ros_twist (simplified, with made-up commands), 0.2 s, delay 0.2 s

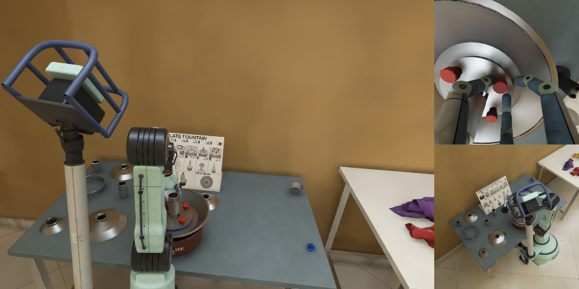R 290 38 141, -1 0 -100, 97 -26 -1, 36, tips 0 -30 148, 21 12 147, -21 12 147. Base. Camera -599 -237 913, 88 7 -47, 10 -99 4

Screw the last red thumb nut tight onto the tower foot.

twist: {linear: {x: -0.020, y: -0.018, z: -0.003}, angular: {x: -0.01, y: 0.00, z: 1.23}}
gripper: {position: 0.029}
thumb: {thumb_x: 0.000, thumb_y: 0.016, thumb_z: -0.003}
index: {index_x: -0.012, index_y: -0.011, index_z: 0.002}
middle: {middle_x: 0.013, middle_y: -0.005, middle_z: 0.000}
cmd_vel: {linear: {x: 0.000, y: 0.000}, angular: {z: 0.00}}
